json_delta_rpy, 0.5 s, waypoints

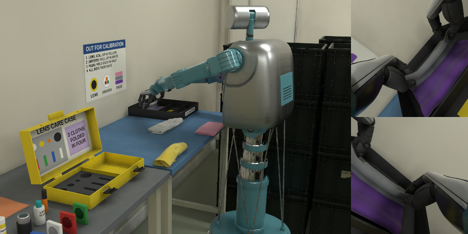R 747 -140 875, 25 2 -97, 96 9 25, 0, tips 15 40 123, 22 55 124, 5 54 123. L 715 31 875, 25 -2 -97, -96 8 -25, 0, tips 16 -41 123, 24 -55 125, 3 -55 124. Base. Camera -790 1945 1462, 54 -80 -26, -83 -56 1

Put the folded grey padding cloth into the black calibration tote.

{"right": {"position": {"x": -14.4, "y": -3.0, "z": -9.8}, "rotation": {"roll": -0.7, "pitch": 4.3, "yaw": 0.0}, "thumb": {"thumb_x": 2.8, "thumb_y": 24.0, "thumb_z": -10.5}, "index": {"index_x": -2.0, "index_y": -15.8, "index_z": -7.0}, "middle": {"middle_x": 0.1, "middle_y": -6.2, "middle_z": -3.0}}, "left": {"position": {"x": -15.1, "y": -1.9, "z": -10.9}, "rotation": {"roll": 0.1, "pitch": 4.7, "yaw": 0.0}, "thumb": {"thumb_x": 2.5, "thumb_y": -24.8, "thumb_z": -11.9}, "index": {"index_x": -4.0, "index_y": 16.0, "index_z": -7.0}, "middle": {"middle_x": 0.7, "middle_y": 7.6, "middle_z": -3.8}}}
